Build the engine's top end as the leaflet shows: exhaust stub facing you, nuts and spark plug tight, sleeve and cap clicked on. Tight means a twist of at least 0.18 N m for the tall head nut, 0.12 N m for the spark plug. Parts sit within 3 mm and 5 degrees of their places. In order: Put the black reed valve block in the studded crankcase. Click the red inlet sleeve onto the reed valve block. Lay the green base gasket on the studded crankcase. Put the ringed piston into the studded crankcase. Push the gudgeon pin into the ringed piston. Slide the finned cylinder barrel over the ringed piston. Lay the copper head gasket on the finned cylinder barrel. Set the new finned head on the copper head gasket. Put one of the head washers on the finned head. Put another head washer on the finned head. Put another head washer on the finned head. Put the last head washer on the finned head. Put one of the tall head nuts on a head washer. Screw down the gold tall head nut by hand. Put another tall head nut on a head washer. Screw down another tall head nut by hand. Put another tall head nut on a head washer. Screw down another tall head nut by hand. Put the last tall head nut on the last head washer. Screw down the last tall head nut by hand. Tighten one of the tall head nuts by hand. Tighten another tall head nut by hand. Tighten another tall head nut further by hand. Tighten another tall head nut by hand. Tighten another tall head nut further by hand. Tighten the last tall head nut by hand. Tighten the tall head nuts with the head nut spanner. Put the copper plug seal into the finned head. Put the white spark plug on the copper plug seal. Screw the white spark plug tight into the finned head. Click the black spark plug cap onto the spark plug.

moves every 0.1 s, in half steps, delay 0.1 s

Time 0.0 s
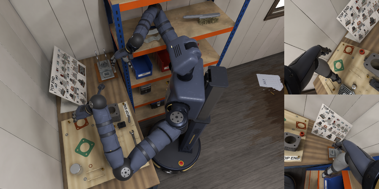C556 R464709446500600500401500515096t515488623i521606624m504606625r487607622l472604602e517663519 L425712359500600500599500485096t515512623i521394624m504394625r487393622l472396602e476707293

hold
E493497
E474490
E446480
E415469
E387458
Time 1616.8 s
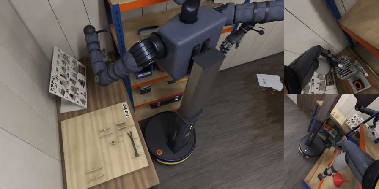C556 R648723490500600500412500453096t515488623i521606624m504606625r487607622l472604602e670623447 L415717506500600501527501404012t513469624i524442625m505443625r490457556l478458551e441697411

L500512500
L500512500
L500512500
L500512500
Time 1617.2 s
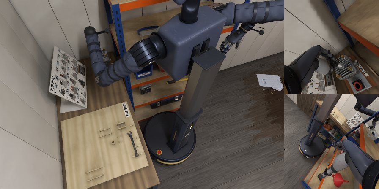C556 R648723490500600500412500453096t515488623i521606624m504606625r487607622l472604602e670623447 L415720507500600501527501404012t514469624i524441625m505443625r490457556l478458551e442698411

L500512500
L500510500
L500510500
L500512500
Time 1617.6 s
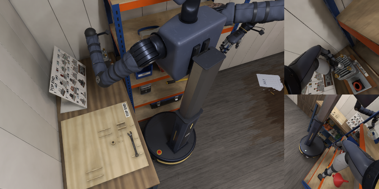C556 R648723490500600500412500453096t515488623i521606624m504606625r487607622l472604602e670623447 L415722507500600501527501404012t514469624i524441625m505443625r490457556l478458551e443698411

L500512500
L500510500
L500510500
L502510500
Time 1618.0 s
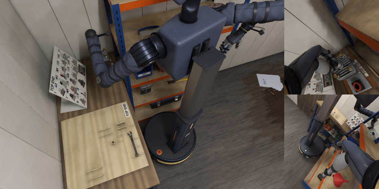C556 R648723490500600500412500453096t515488623i521606624m504606625r487607622l472604602e670623447 L415725507500600501527501404012t514469624i524441625m505443625r490457556l478458551e443699410

L501508498
Lt504478492i498510497m500512494
Lt504475491i498511496m500513494
L500506500t504473489i498513495m500514492
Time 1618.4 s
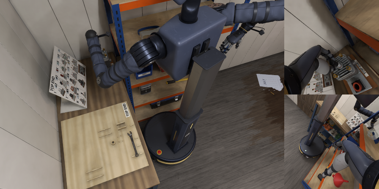C556 R649723490500600500412500453096t515488623i521606624m504606625r487607622l472604602e670623447 L415725507500600501527501404012t515469624i524441625m505442625r490457556l478458551e444699410

Lt504472488i497514494m500515492
Lt504472489
Li497514495
hold
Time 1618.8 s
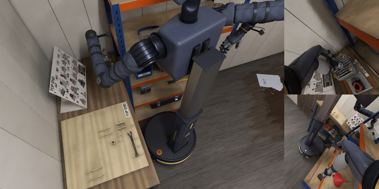C556 R648723490500600500412500453096t515488623i521606624m504606625r487607622l472604602e670623447 L415725507500600501527501404012t515469624i524441625m507442625r490457556l478458551e444699410

hold
Lt504466484i496517492m498518490
L502510500t506456475i495523489m497523486
L502514500t507455474m498524486
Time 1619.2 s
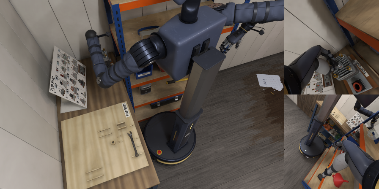C556 R648723490500600500412500453096t515488623i521606624m504606625r487607622l472604602e670623447 L415726507500600501527501404011t515468624i524441625m506442625r490457556l478458551e444699410

L501514498t507455474i496524488m499524485
L501516498
L502516500
L501518498
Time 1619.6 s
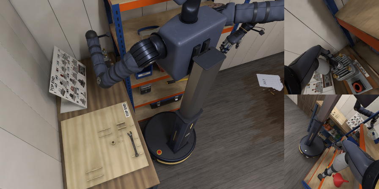C556 R649723490500600500412500453096t515488623i521606624m504606625r487607622l472604602e670623447 L415726507499600502527502404011t514467624i522441625m505442625r490457556l478458551e444700410

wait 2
L500516500
L501510498
L501506498
L500500500
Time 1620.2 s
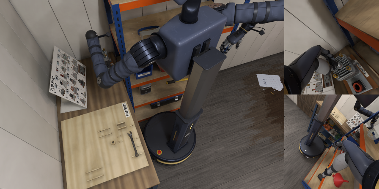C556 R649723490500600500412500453096t515488623i521606624m504606625r487607622l472604602e670623447 L415726507499600502527502404011t514467624i522441625m505442625r490457556l478458551e444700410

L500494500
L502490500
L502486500
hold
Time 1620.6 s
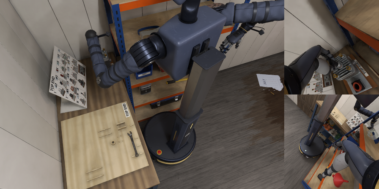C556 R648723490500600500412500453096t515488623i521606624m504606625r487607622l472604602e670623447 L415726507500600501527501404011t514467624i522441625m505442625r490457556l478458551e444700410

L501488498
Lt506462481i498521491m500521488l500499499
Lt505467485i498518492m500519489
Lt506461480i495521490m500522487
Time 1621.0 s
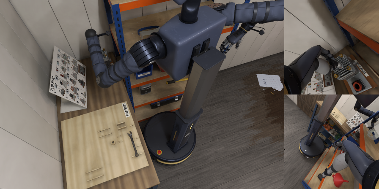C556 R649723490500600500412500453096t515488623i521606624m504606625r487607622l472604602e670623447 L415724507500600501527501404011t515467624i524441625m505443625r490457556l478458551e443699410

L500504500t504467485i494516493m500519489r500499500
L500508500t503468485i498519492
L502510500t499466484i502522492l501501501
L502510500t499461480i498524489m499519488
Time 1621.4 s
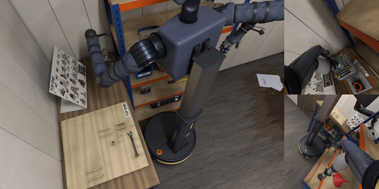C556 R648723490500600500412500453096t515488623i521606624m504606625r487607622l472604602e670623447 L415724507500600501527501404011t520467624i522439626m506444625r490457555l478457550e443699410

Lt500458477i496526488m498522487
L504504499t502456475i493526487m498524485
hold
L502504500
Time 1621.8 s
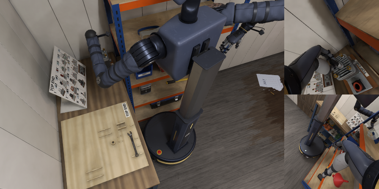C556 R648723490500600500412500453096t515488623i521606624m504606625r487607622l472604602e670623447 L415725507500600501527501404011t517467624i524440626m506443625r490456556l478458551e443699410

hold
hold
L502506500
L502508500
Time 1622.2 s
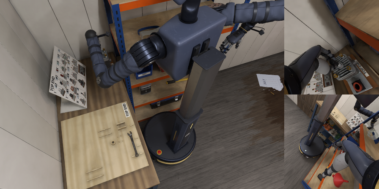C556 R648723490500600500412500453096t515488623i521606624m504606625r487607622l472604602e670623447 L415725507500600501527501404010t517467624i525441625m506443625r490456556l478458551e443699410

L502512500
L502514500
L502516500
hold
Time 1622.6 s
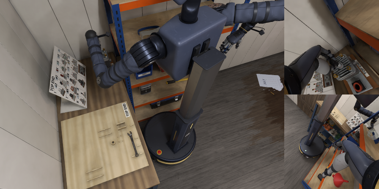C556 R649723490500600500412500453096t515488623i521606624m504606625r487607622l472604602e670623447 L415726507499600501527502404010t516467624i525441625m506443625r490456556l478458551e444699410

L502516500
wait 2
L499502502500500500500t501467485i495518492m499518490
L500508500498500499500t500490497i498505498m500505497
L504516499t500501500i500499500m499499500
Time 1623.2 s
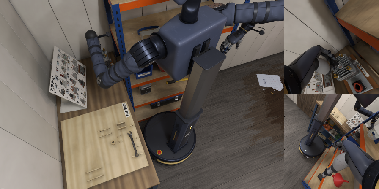C556 R649723490500600500412500453096t515488623i521606624m504606625r487607622l472604602e670623447 L415726507499600502527502404010t517467624i525441625m506443625r490456556l478458551e444700410

L506516499498500499500t499501500i500498500m499497500
Lt500502500i501497500m500496501
Lt500503500i500496500m500495500
Lt499512500i500488500m500486500r500501502l500501501
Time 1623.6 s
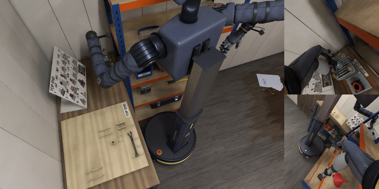C556 R648723490500600500412500453096t515488623i521606624m504606625r487607622l472604602e670623447 L415728507500600501527501404016t516470624i526439625m506440625r490456556l478458551e444700410

Lt499513500i499486500m500483499r500502503l501502505
Lt499509500i499490500m501489500r500502507l500501504
Li499496500r500501504l500501503
Li499499500r500503504l501502503
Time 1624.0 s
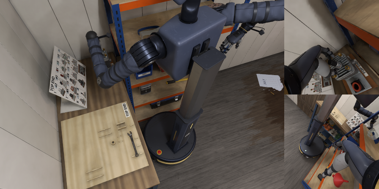C556 R648723490500600500412500453096t515488623i521606624m504606625r487607622l472604602e670623447 L415728507500600500527500404044t515483624i525425625m506423625r490459560l478460555e444700410

Lr500502503l501501503
Lt500499500r500501503
L500498500
Lr500499501l500500501
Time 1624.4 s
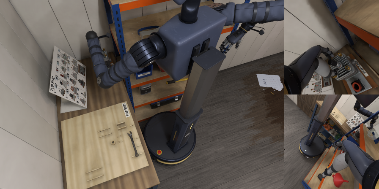C556 R648723490500600500412500453096t515488623i521606624m504606625r487607622l472604602e670623447 L415728507500600500527500404045t515483624i524424625m507423625r490461564l479461558e444700410

L500496500r500499501l500500501
L500490500l500500501
L498466500
L499444496
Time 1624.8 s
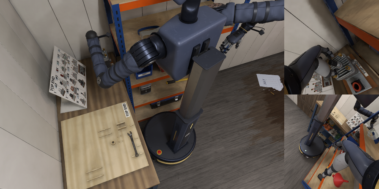C556 R648723490500600500412500453096t515488623i521606624m504606625r487607622l472604602e670623447 L415727507500600500527500404044t515483624i524424625m507423625r490460566l479461559e444700410

L500432482
L501436461500504498500
L499460433498506499500
L498484412498506499500
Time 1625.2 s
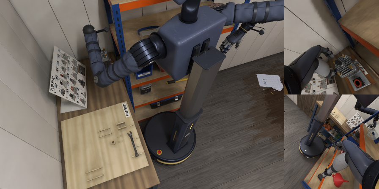C556 R648723490500600500412500453096t515488623i521606624m504606625r487607622l472604602e670623447 L415715504500600501527501404044t515483624i524424625m507423625r490460566l479461559e440696408

L496494406498508499500
L495494411498508499500
L498496422498506499500
L499496434500506500500
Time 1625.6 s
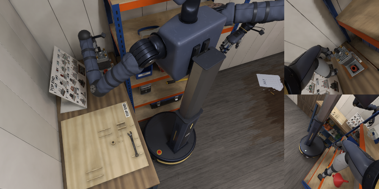C556 R648723490500600500412500453096t515488623i521606624m504606625r487607622l472604602e670623447 L415711483500600499521499402044t515483624i524424625m507423625r490460566l479461559e439694391

L497496445500506500500
L498498457
L499500478498502499500
hold
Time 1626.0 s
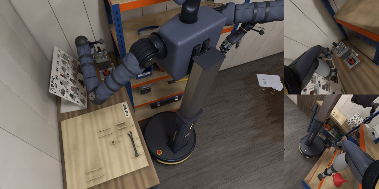C556 R648723490500600500412500453096t515488623i521606624m504606625r487607622l472604602e670623447 L415710471500600499517499402044t515483624i524424625m507423625r490460566l479461559e440692378

hold
hold
hold
hold
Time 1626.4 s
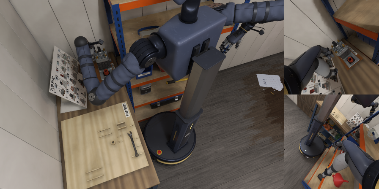C556 R648723490500600500412500453096t515488623i521606624m504606625r487607622l472604602e670623447 L415710470501600498517498401044t515483624i524424625m507423625r490460566l479461559e439692378

hold
L500500498
hold
hold
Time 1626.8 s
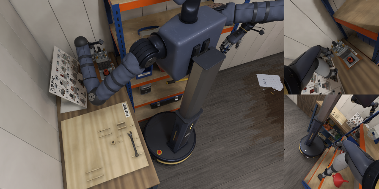C556 R648723490500600500412500453096t515488623i521606624m504606625r487607622l472604602e670623447 L415710470501600498517498401044t515483624i524424625m507423625r490460566l479461559e439692377

hold
hold
hold
hold
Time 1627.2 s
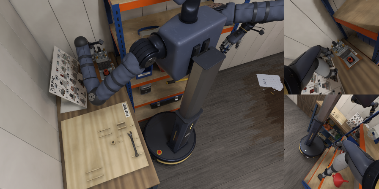C556 R648723490500600500412500453096t515488623i521606624m504606625r487607622l472604602e670623447 L415710470501600498517498401044t515483624i524424625m507423625r490460566l479461559e439692377

hold
hold
